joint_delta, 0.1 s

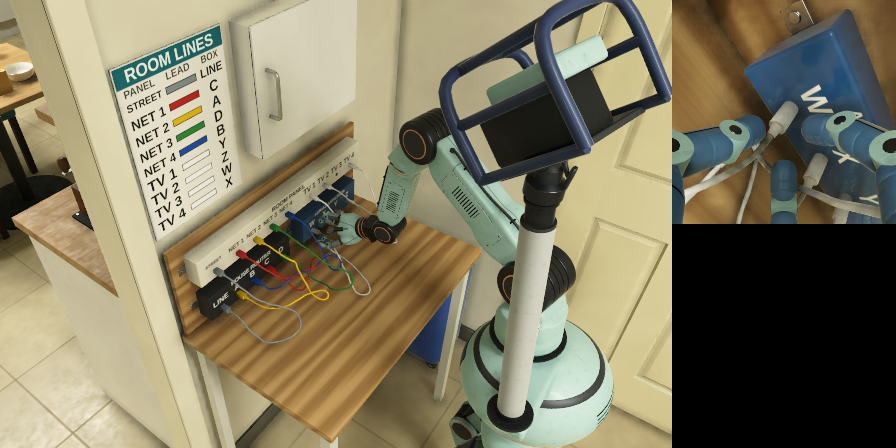R joints 13 47 116 -16 -49 65, 617 -96 88, 87 1 -50, 26 -86 43, 27, tips 0 -22 146, 19 10 146, -18 11 146. Torso joints 300. Base. Camera -186 913 1200, 46 -61 -64, -80 -60 -1

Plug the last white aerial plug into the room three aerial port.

R505478533496490498501t500499501i500500500m500500500
